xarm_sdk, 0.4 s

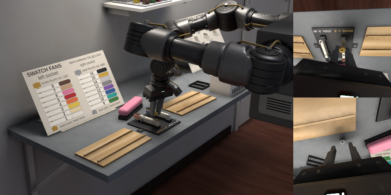R 694 -186 57, 20 -1 -98, 5 100 0, 40. L 559 47 74, 19 -7 -98, 30 95 0, 20. Base. Camera -303 1290 743, 55 -75 -37, -81 -59 0
right.set_servo_cartesian([694.0, -185.6, 57.1, -180.0, 11.7, 177.4])
right.set_gripper_position(312)
left.set_servo_cartesian([559.0, 46.5, 73.8, -179.7, 11.9, 162.4])
left.set_gripper_position(151)
base.move(0.0, 0.0, 0.0)

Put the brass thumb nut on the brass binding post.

right.set_servo_cartesian([693.8, -185.5, 57.1, -180.0, 11.7, 177.3])
left.set_servo_cartesian([553.7, 48.7, 73.0, -179.7, 11.9, 162.5])
left.set_gripper_position(3)
